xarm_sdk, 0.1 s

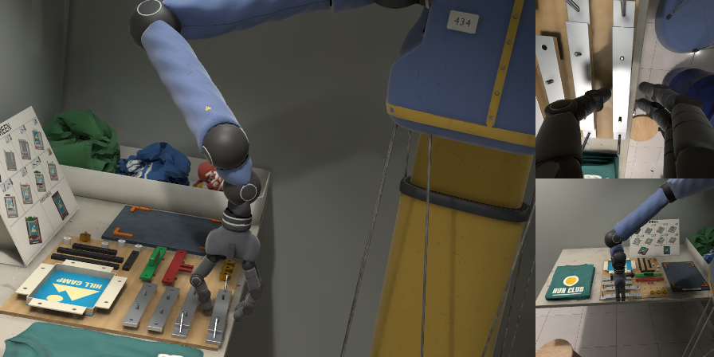R 519 -365 37, 0 0 -100, -32 95 0, 44, tips 0 -34 177, 15 32 178, -15 33 178. Camera 2032 233 803, -90 -33 -28, -38 91 15
arm.set_servo_cartesian([518.6, -364.7, 37.3, -179.8, 0.2, -161.4])
arm.set_gripper_position(246)
arm.move_thumb(0.0, -34.1, 176.7)
arm.move_index(15.2, 32.2, 177.9)
arm.move_middle(-15.2, 32.6, 177.8)

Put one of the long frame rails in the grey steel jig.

arm.set_servo_cartesian([516.6, -373.0, 30.8, -179.9, 0.1, -160.4])
arm.set_gripper_position(221)
arm.move_thumb(0.0, -30.1, 176.7)
arm.move_index(15.2, 28.2, 177.9)
arm.move_middle(-15.2, 28.6, 177.8)
